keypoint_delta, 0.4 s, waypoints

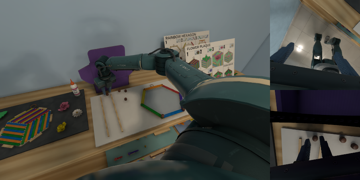R -175 480 517, -10 99 11, 77 1 64, 26. L -327 192 -44, 0 100 0, 75 0 66, 110. Base. Head -41 42. Camera 524, 0 67 74, 100 0 0

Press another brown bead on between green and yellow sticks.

R500514501 L500500500 B500500500
